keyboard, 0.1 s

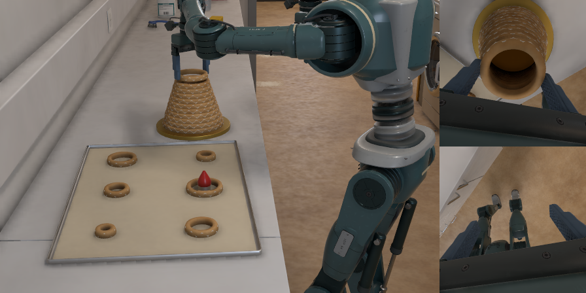R 266 468 1969, 0 100 0, 57 0 82, 110. L -92 516 1900, 0 100 0, 80 1 60, 93. Base. Camera 689, -1 37 93, 100 1 0

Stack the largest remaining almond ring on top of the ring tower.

L> f2 x2
